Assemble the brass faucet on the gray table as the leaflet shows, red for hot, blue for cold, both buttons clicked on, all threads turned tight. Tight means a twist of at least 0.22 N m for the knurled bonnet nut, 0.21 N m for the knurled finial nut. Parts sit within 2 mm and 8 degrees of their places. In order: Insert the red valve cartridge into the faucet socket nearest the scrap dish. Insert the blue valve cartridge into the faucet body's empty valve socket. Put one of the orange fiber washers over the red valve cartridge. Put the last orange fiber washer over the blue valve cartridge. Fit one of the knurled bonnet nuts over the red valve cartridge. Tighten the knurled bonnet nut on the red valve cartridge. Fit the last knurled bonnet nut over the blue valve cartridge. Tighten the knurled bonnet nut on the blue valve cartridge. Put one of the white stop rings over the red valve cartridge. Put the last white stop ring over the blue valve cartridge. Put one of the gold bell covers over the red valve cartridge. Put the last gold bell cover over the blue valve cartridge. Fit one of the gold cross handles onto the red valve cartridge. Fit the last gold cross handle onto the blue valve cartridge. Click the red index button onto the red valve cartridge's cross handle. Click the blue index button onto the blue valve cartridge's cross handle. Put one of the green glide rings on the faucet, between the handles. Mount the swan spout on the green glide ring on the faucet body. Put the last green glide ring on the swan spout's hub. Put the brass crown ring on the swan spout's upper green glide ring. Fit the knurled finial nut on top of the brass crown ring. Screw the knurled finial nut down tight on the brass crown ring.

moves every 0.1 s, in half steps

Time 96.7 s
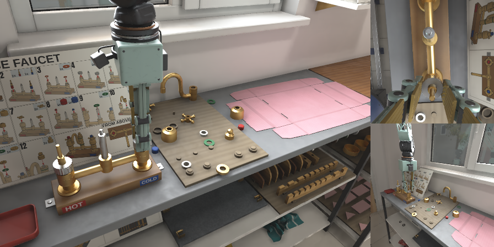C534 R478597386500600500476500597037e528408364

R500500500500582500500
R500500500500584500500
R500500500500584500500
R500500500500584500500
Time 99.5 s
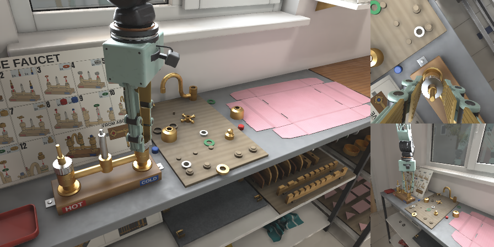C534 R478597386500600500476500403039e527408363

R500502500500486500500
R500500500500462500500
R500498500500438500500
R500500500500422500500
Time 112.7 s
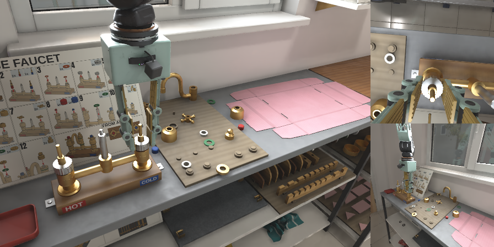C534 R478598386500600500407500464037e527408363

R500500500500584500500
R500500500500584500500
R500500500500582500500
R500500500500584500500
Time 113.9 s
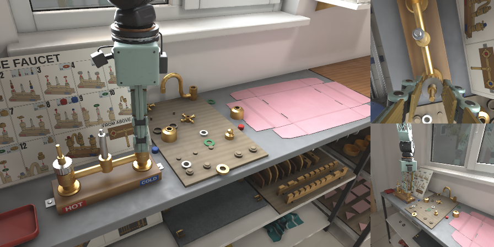C534 R478598386500600500491500600037e527408364

R500500500500582500500
R500500500500582500500
R500500500500584500500
R500500500500584500500
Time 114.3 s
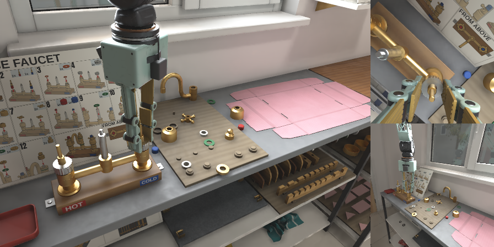C534 R478598386500600500551500586037e527408364

R500500500500584500500
R500500500500582500500
R500500500500582500500
R500500500500584500500
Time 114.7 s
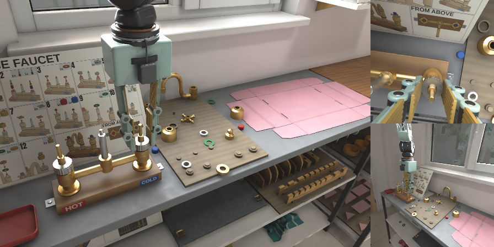C534 R478598386500600500591500542037e527408364

R500500500500584500500
R500500500500584500500
R500500500500584500500
R500500500500584500500
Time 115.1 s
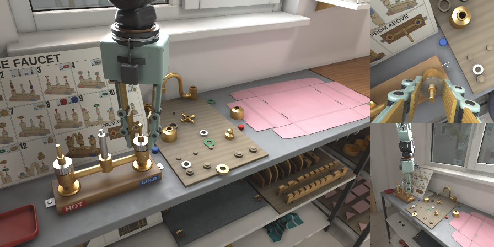C534 R478598386500600500598500481037e527408364

R500500500500582500500
R500500500500582500500
R500500500500582500500
R500500500500584500500
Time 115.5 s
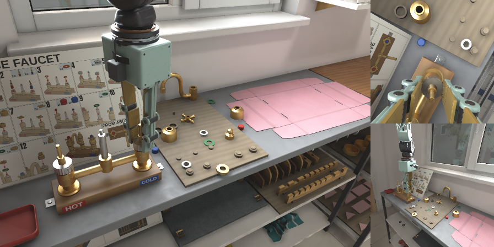C534 R478598386500600500569500428037e527408363

R500500500500584500500
R500500500500584500500
R500500500500582500500
R500500500500580500500
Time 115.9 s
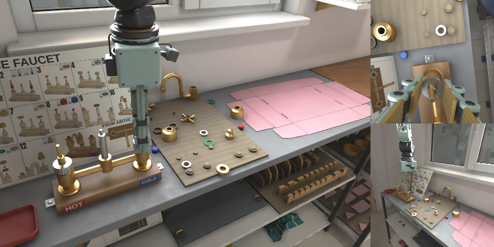C534 R478598386500600500515500401037e527408363

R500500500500570500500
R500500500500554500500
R500500500500530500500
R500500500500512500500
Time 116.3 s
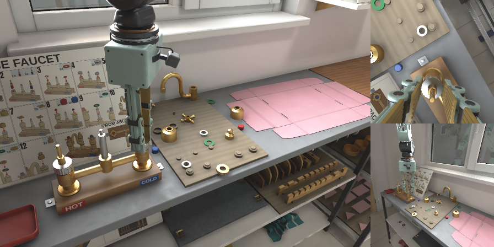C534 R478598386500600500482500402037e527408363

hold
hold
R500500500500504500510
R500500500500504500507
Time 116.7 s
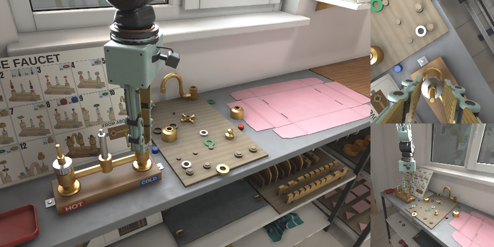C534 R478598386500600500480500402038e527408363

R500500500500486500500
R500500500500462500500
R500500500500438500500
R500500500500422500500
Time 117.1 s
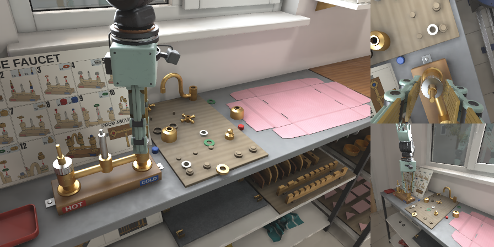C534 R478598386500600500513500401044e527408363

R500500500500418500500
R500500500500418500500
R500500500500416500500
R500500500500416500500
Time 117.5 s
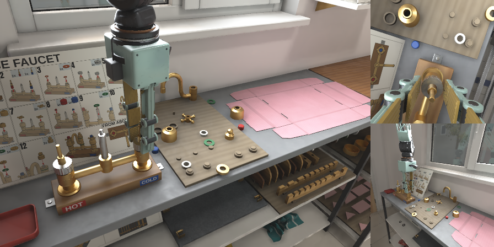C534 R478598386500600501568501426044e527408363

R500500500500416500500
R500500500499416499500
R500500500499416499500
R500500500500416500500
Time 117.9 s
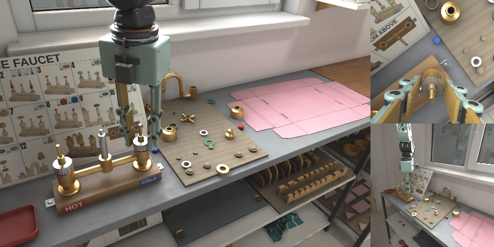C534 R478598386500600500598500479044e527408364

R500500500500416500500
R500498500500416500500
R500500500500416500500
R500500500500416500500
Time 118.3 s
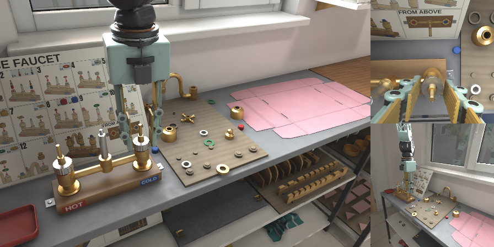C534 R478598386500600500591500541044e527408364

R500500500500418500500
R500500500500418500500
R500500500500416500500
R500500500500416500500
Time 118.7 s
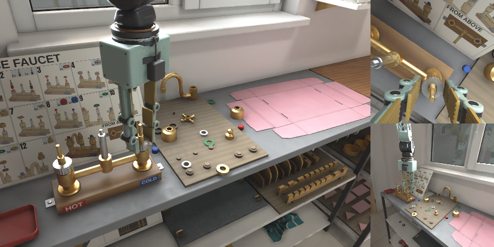C534 R478598386500600500551500586044e527408364

R500500500500416500500
R500500500500416500500
R500500500500418500500
R500500500500416500500
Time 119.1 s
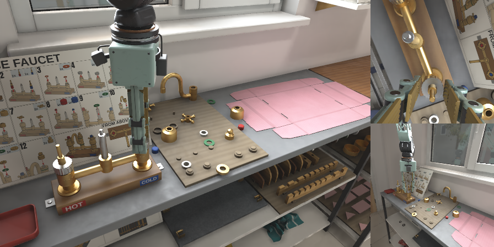C534 R478598386500600500492500600044e527408364

R501500501500416500500
R500500500500416500500
R500500500500416500500
R500500500500416500500
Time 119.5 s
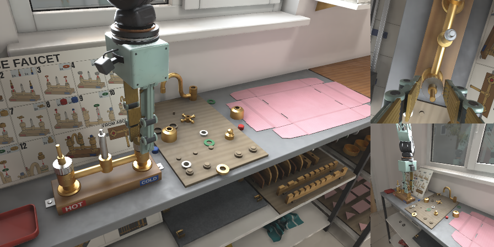C534 R478598386500600500435500576044e527408364

R500500500500418500500
R500500500500418500500
R500500500500416500500
R500500500500416500500
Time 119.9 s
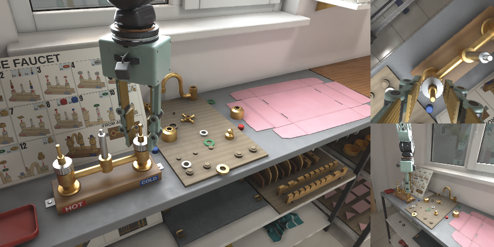C534 R478598386500600500403500524044e527408364

R500500500500416500500
R500500500500416500500
R500500500500416500500
R500500500500416500500
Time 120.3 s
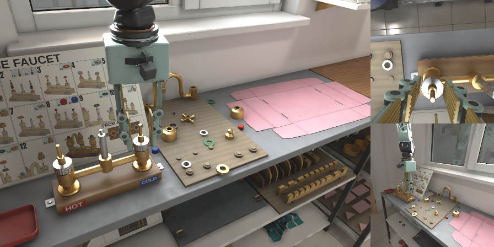C534 R478598386500600500407500463044e527408364

R500498500500418500500
R500500500500432500500
R500502500500448500486
R500500500500470500500
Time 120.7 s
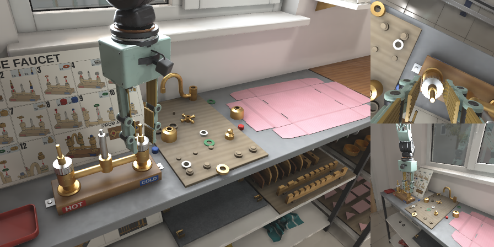C534 R478598386500600500433500426044e527408364

hold
R500500500500516500500
R500500500500540500500
R500500500500564500500
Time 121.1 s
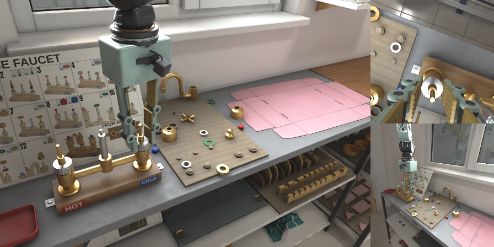C534 R478598386500600500422500438037e527408364

R500500500500578500500
R500500500500584500490
R500500500500584500500
R500500500500586500500
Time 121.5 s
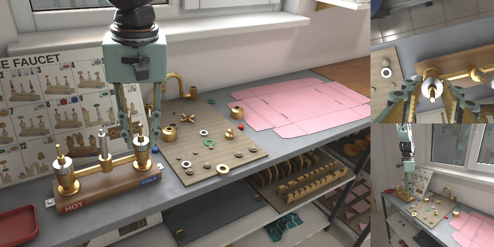C534 R478598386500600500400500495037e527408364

R500500500500586500500
R500500500500584500500
R500500500500582500500
R500500500500582500500
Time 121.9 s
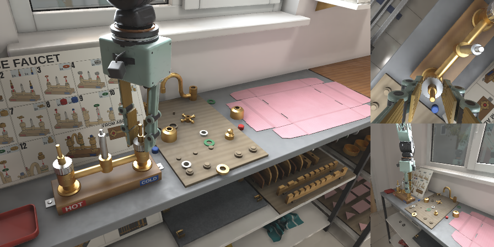C534 R478598386500600500416500554037e527408364

R500500500500582500500
R500500500500580500500
R500500500500572500500
R500500500500562500500
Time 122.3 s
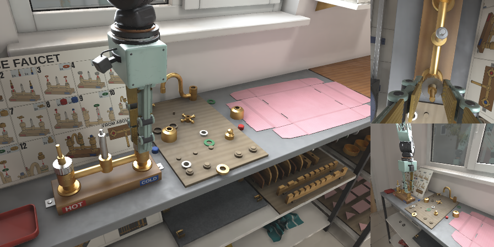C534 R478598386500600500456500590037e527408364

R500500500500556500500
R500500500500556500500
R500500500500554500500
R500500500500554500500
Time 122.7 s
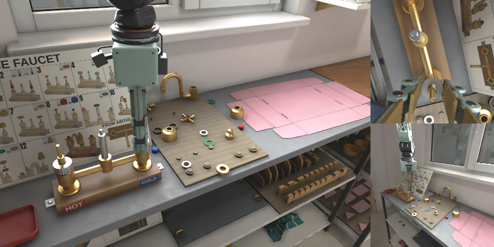C534 R478598386500600500493500600038e527408364

R500500500500550500500
R500500500500542500500
R500500500500532500500
R500500500500530500500
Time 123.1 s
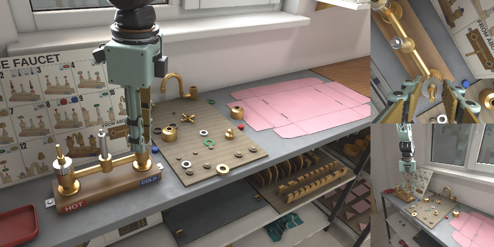C534 R478598386500600500520500598038e527408364

R500500500500528500500
R500500500500528500500
R500500500500520500500
hold
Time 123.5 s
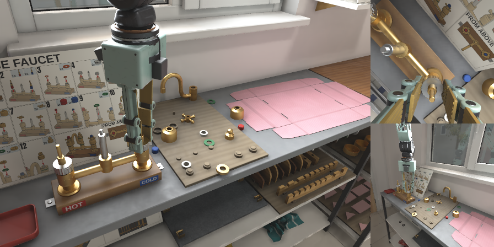C534 R478598386500600500535500594038e527408364

hold
R501500499500502500510
R501500499500502500507
hold
hold
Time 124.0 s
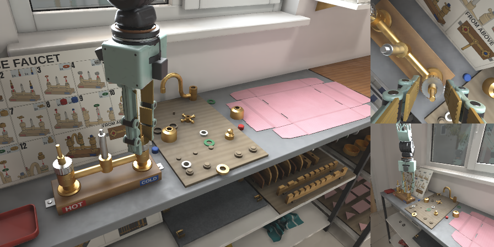C534 R478598386500600500536500593045e527408364

R499498501
R499486501
R500470500
R503458500
